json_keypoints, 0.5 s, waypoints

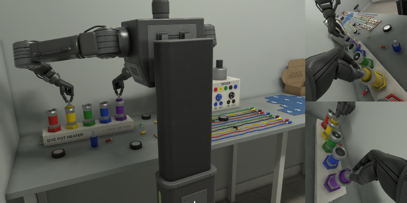R 486 58 209, 2 3 -100, 74 68 3, 2, tips 13 28 104, 14 47 106, 6 37 53, -8 36 47, -18 36 43. L 495 322 209, -1 -1 -100, 5 100 -1, 1, tips 13 -29 105, 14 -49 106, 6 -38 53, -8 -36 47, -18 -35 42. Base. Camera -825 452 528, 88 -40 -27, -43 -90 -4
{"right": {"points": [483.2, 54.9, 329.2, 477.8, 50.5, 208.9, 494.0, 65.4, 209.6], "thumb": [13.2, 27.6, 104.3], "index": [13.5, 47.0, 106.1], "middle": [5.7, 37.5, 53.2], "ring": [-8.3, 36.4, 47.4], "little": [-18.4, 35.5, 43.3]}, "left": {"points": [495.8, 323.6, 328.9, 495.8, 333.0, 208.8, 494.6, 311.6, 209.1], "thumb": [12.9, -29.3, 104.9], "index": [13.5, -48.5, 105.8], "middle": [5.6, -38.1, 53.1], "ring": [-8.1, -35.8, 46.9], "little": [-18.4, -34.8, 42.5]}, "base": [0.0, 0.0, 0.000]}

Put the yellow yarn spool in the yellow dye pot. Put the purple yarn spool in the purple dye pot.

{"right": {"points": [482.8, 54.9, 287.2, 478.3, 51.3, 166.9, 493.0, 64.8, 167.6], "thumb": [14.1, 37.0, 101.5], "index": [15.1, 37.1, 102.8], "middle": [5.6, 37.4, 53.1], "ring": [-8.3, 36.5, 47.2], "little": [-18.2, 35.6, 43.3]}, "left": {"points": [496.2, 323.8, 287.8, 496.4, 332.5, 167.7, 495.3, 312.5, 167.9], "thumb": [13.7, -41.0, 101.0], "index": [14.5, -37.8, 102.0], "middle": [5.6, -38.1, 53.0], "ring": [-8.2, -36.0, 46.8], "little": [-18.2, -34.8, 42.4]}}
